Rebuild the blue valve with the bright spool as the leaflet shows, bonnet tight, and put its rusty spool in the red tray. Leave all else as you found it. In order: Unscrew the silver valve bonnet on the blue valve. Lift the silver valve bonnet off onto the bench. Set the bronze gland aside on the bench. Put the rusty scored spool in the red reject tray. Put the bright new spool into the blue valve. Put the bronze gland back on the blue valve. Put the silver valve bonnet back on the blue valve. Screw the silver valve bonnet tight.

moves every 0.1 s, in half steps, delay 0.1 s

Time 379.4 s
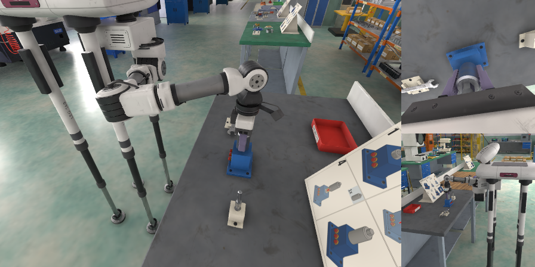C538 R535609375500600500476500403039e445566370

hold
hold
R501500502500500500500
hold
R501500502500500500510
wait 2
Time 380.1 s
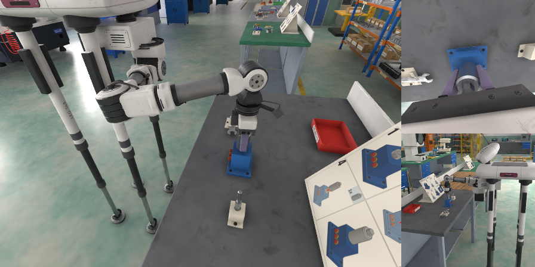C538 R535609375500600500488500401039e445567370

hold
hold
hold
R500500500500504500500
R500500500500524500500
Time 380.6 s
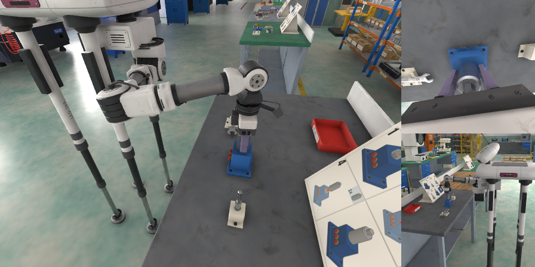C538 R535609375500600500487500401049e445567370

R500500500500548500500
R499500498500578500500
R499500498500600500500
R500500500500612500500
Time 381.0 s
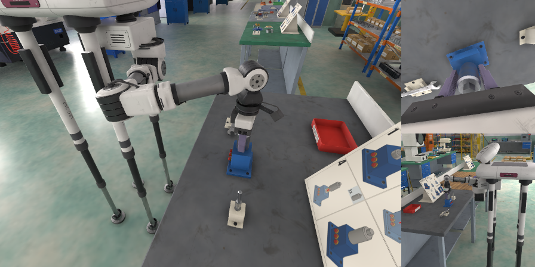C538 R535609375500600500456500410049e445566370

R500500500500614500500
R500500500502614499500
R500500500502612499500
R500500500500612500500
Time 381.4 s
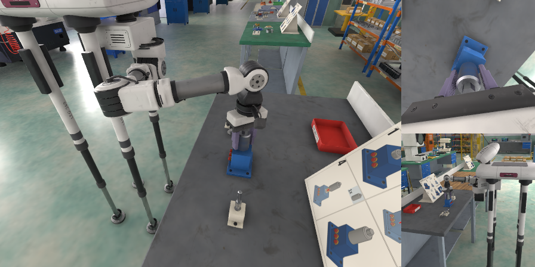C538 R535609375500600500404500471049e445563371

R500500500500614500500
R500498500500614500500
R500498500500614500500
R500500500500614500500
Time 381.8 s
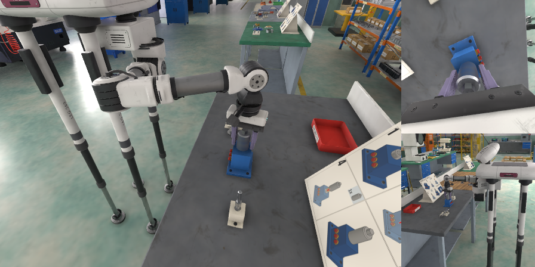C538 R535609375500600500414500550049e444559371

R498500501500612500500
R500500500500612500500
R500500500500614500500
R500500500500614500500
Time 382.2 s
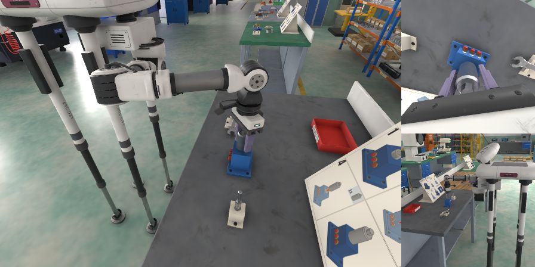C538 R535609375500600500478500598049e444554372

R499500498500614500500
R500500500500612500500
R500500500500612500500
R500500500500614500500
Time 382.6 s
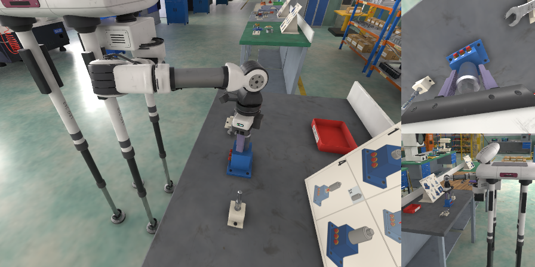C538 R535609375500600500557500582049e444549373

R500498500500614500500e500476507
R500500500500614500500e500500500
R500500500500610500500
R500500500500590500500
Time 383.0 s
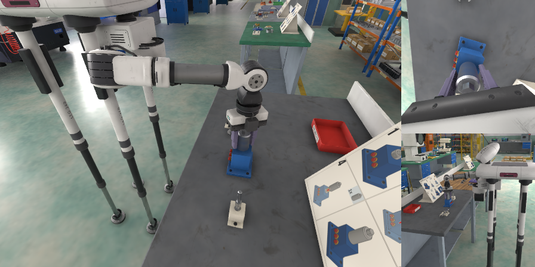C538 R535609375500600500599500514049e444545375

R500498500500566500460
R500500500500536500460
R500502500500512500460
hold
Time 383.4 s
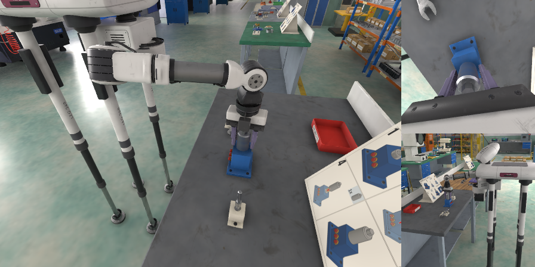C538 R535609375500600500594500465049e444543376

R500500500500500500460
R500500500500500500490
R500500500500496500490
R500500500500476500490
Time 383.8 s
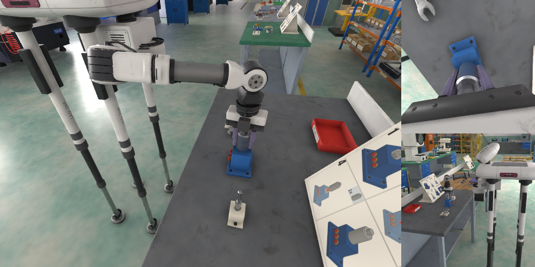C538 R535609375500600500594500465040e444543376

R500500500500452500500
R500500500500422500500e498526491
R500500500500400500500
R500500500500390500500
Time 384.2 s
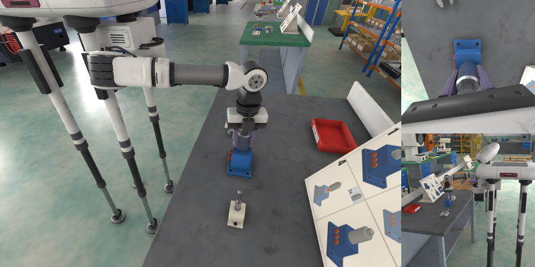C538 R535609375500600500600500506040e444545375

R500500500500386500500
R500500500500386500500
R500500500500386500500
R500500500500386500500
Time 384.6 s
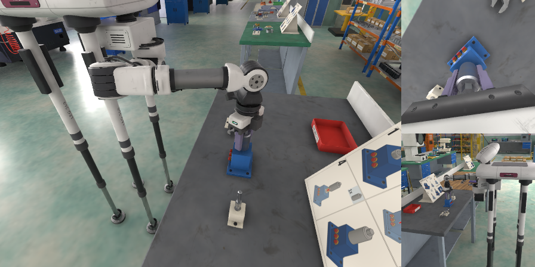C538 R535609375500600500564500577040e444551373

R501500502500386500500
R501500502500388500500
R501500502500388500500
R500500500500386500500
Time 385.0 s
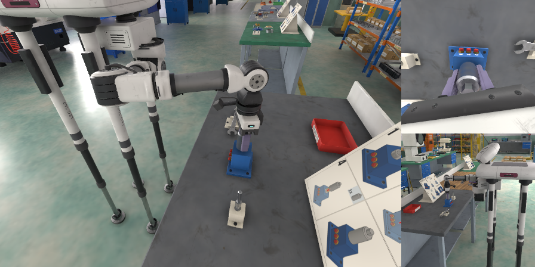C538 R535609375500600500487500599040e444556372

R501500502500386500500
R501500502500386500500
R501500502500386500500e499526496
R501500502500386500500
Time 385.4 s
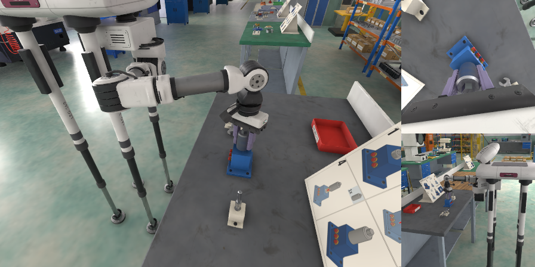C538 R535609375500600500418500558040e445560371

R501500502500386500500
R501498502500386500500
R501498502500386500500
R501496502500386500500
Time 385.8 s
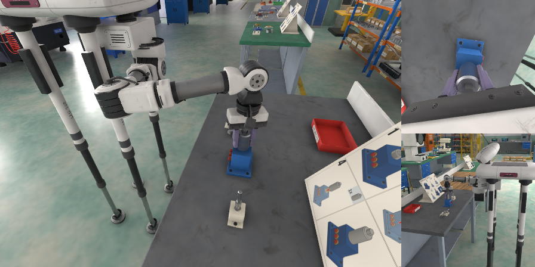C538 R535609375500600500402500479040e445564370

R501494502500386500500
R501494502500386500500
R501492502500390500500
R501490502500410500500
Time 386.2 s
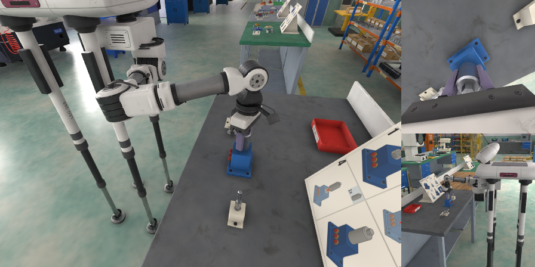C538 R535609375500600500449500414040e445566370

R498492501500434500500
R500496500500464500500
R501498502500486500500
hold
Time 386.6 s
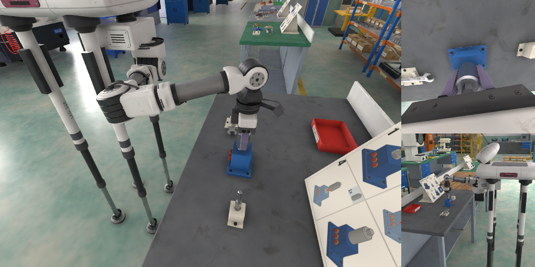C538 R535608375500600500487500401040e445567370

hold
R500482500500504500500e501482502
R500464500500506500500e496454505
R500440500500510500500e500444507
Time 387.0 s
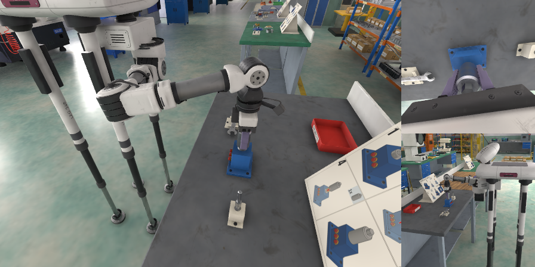C538 R535606375500600499486499401040e446566370

R496426498500512500500e500454507
R487432493500514500500e490462507
R474452482500514500500
R452476467500516500500
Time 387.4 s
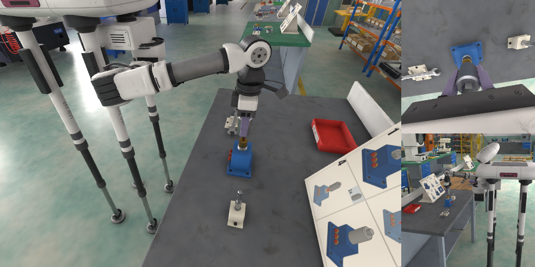C538 R532592373500600499476499403040e444554372

R432498454500516500500
R420514448500516500500
R417526448500518500500
R426546453501520502500
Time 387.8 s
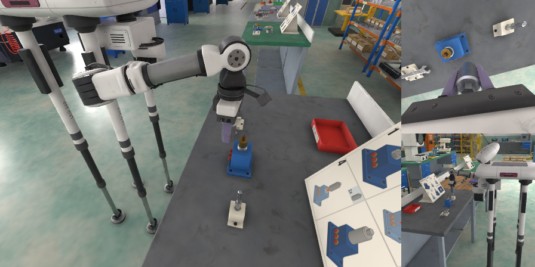C538 R519593364500600499466500406040e433556373

R444566463501522502500
R467586477500520500500
R483598491500518500500
R493596498500516500500
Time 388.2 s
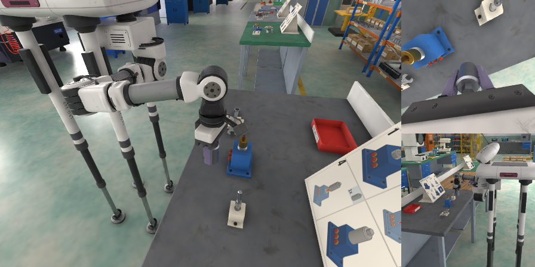C538 R508609357500600500452500412040e421564375

R499586498500514500500
R500564500500512500500
R500542503
R501526502
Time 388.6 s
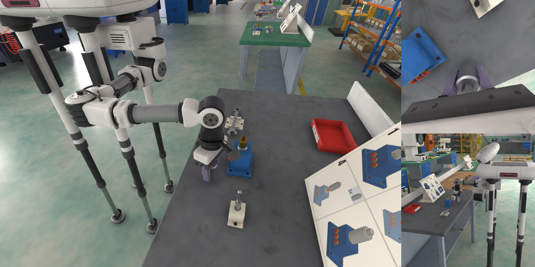C538 R508626357500600500444500417040e419572375

R500518500
R500510500
R500504500499502498514
hold
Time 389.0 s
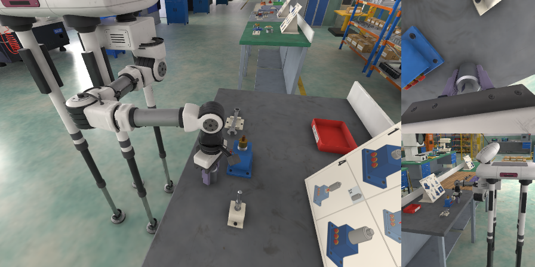C538 R508629357500600500444500417040e419575375

hold
R500502500
hold
hold
R500482500500502500500
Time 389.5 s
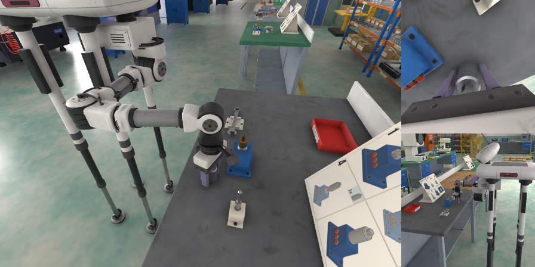C538 R508629357500600500443500418054e419575375

R500462500500506500500
R500434500500510500500
R500412500501514502500
R502396499500516500500
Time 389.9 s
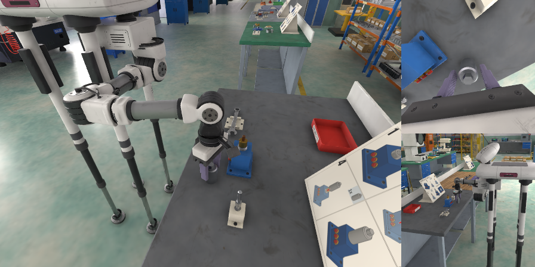C538 R508619357500600500439500421054e419571375

R504392502500518500492
R516402511500520500500e521432504
R535422523500520500500e532422506
R560448539500520500500e553438500
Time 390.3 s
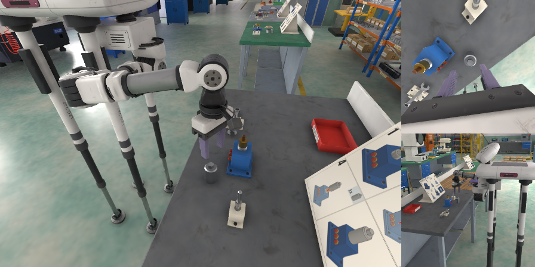C538 R512596360500600499428500431046e424554376

R579472550501520502500
R588490556500518500500
R584498554500516500500
R564514544500512500500
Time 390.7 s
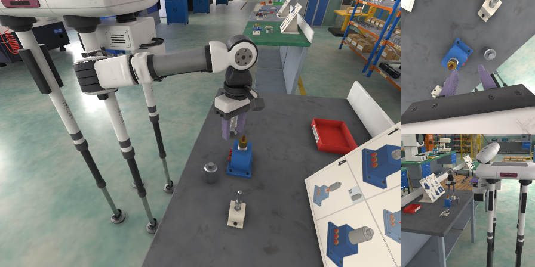C538 R527593369500600499420499440046e435549375

R543534530500508500500
R521556514
R508566504
R500560500
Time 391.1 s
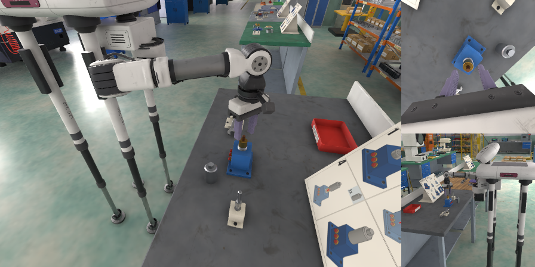C538 R535601375499600500417499444046e445550373

R500544500
R500524500
hold
hold
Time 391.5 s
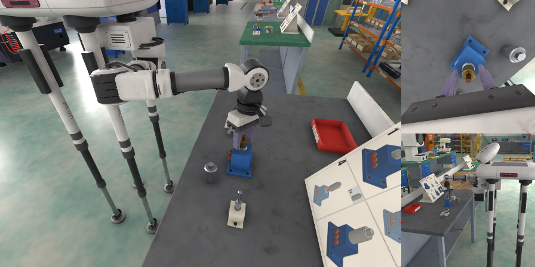C538 R535609375500600500417499444046e444555372

R500498500500500500460
R500500500500500500460
R500500500500500500460
hold
R500500500500500500460
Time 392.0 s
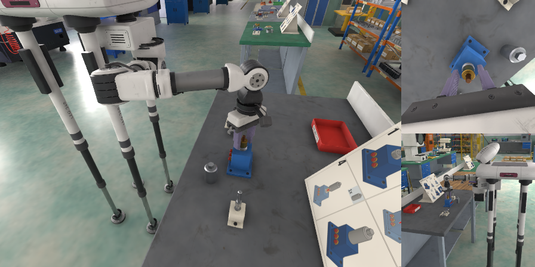C538 R535609375500600500417499444036e444555372

R500500500500500500472
hold
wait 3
R500482500500504500500
R500462500500506500500
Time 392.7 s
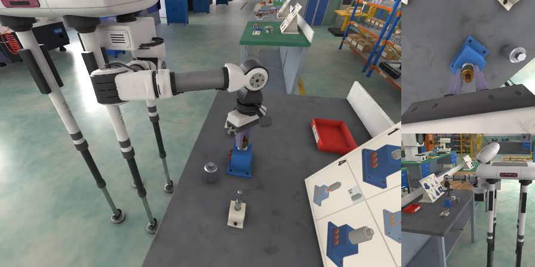C538 R535609375500600500417499445024e444555372

R498438501500510500500
R494426502500514500500
R478436504500514500500
R457462510500514500500
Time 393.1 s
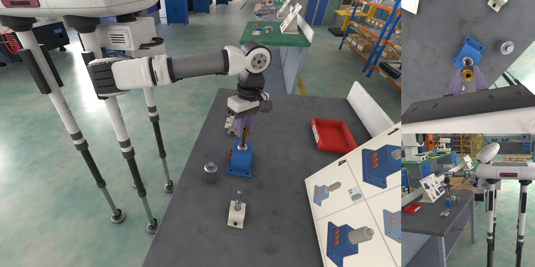C538 R534596375500600500412500452024e444549373

R429490519502516499500
R410514524502518499500
R408538525500518500500e405508518
R419560522501520502500
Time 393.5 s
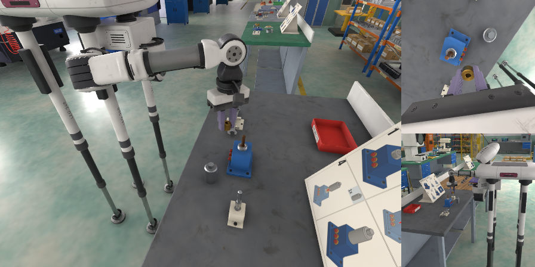C538 R518595379501600500407500462024e430547376

R445584514501520502500
R470600508500520500500
R488606504500518500500
R497600502500516500500
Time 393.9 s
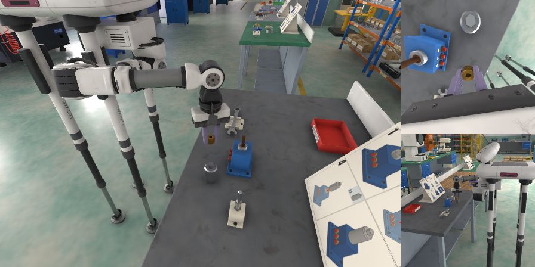C538 R508614382500600500403500476024e418553378

R500576500500512500500
R500552500500508500500
R500534500
R501524502
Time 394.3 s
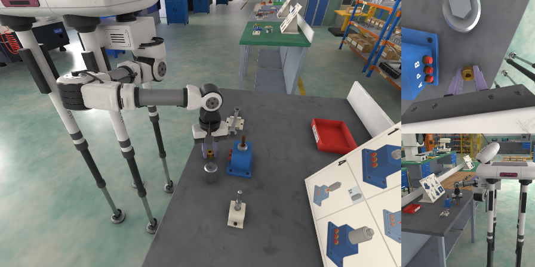C538 R508629382500600500401500484024e418560376

hold
R500502500500500500516
hold
hold
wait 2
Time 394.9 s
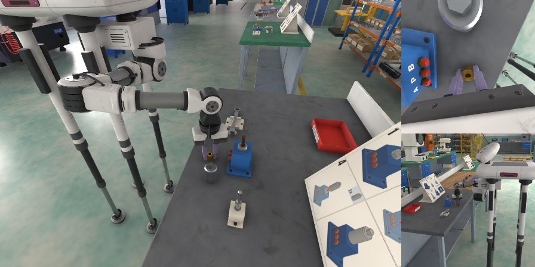C538 R508630382500600500401500484024e418562376

hold
hold
hold
R500484497496502498500
R500464497492504499500
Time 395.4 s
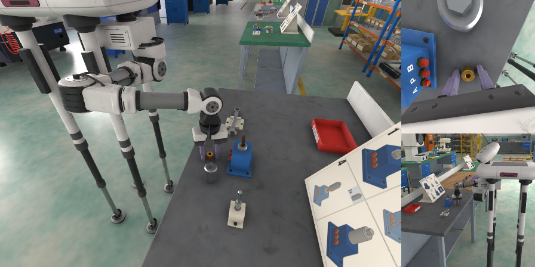C538 R508631382500600500401500484040e418562376

R499434496486506498500
R501412494480508497500
R504396492475512497500
R511394491469512499494
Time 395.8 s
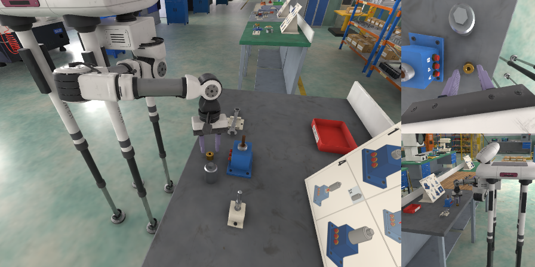C538 R508618381501600490401500488040e417553378

R530410487462514499500e544446504
R551432481452516499500e577464491
R576456474442518499500e619476481
R590472473436518502500e651482483
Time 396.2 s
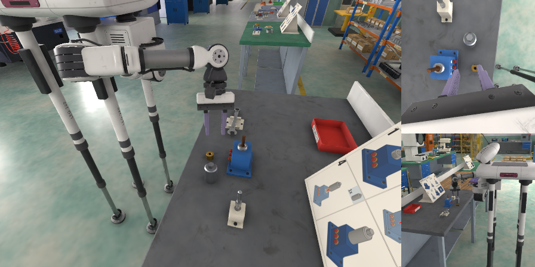C538 R514599378500593463400499499040e426541379

R589488477440516504500e652484494
R572500482450512503500
R547520489467508503500
R524542495483504501500
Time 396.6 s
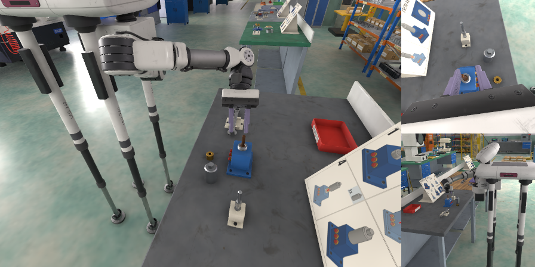C538 R533596373491568427401500512034e459537378

R508550497
R500542500498500501466
R498524501
hold
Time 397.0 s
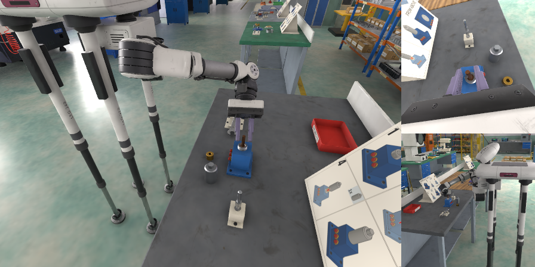C538 R534604373490564424401500513020e463540378

R500502500
hold
hold
R500486500
R500466500
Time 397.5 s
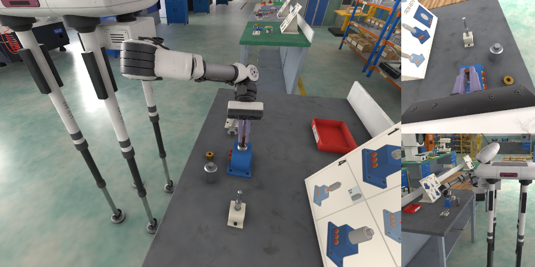C538 R534604373490564424401500513008e463540378

R500442500
R500430500e482472509
R500424500
R502426499e485482507
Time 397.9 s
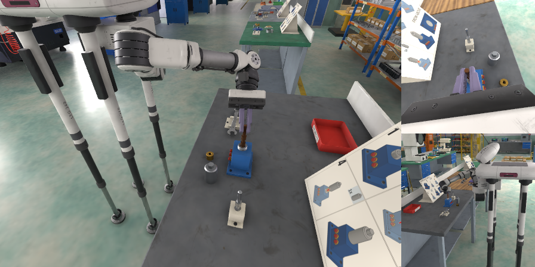C538 R534591373490564424401500513008e460534380

R507434502504502499500e494490505
R518450507509506498500e508494504
R542478515518512497500e541506504
R566504527528516494500
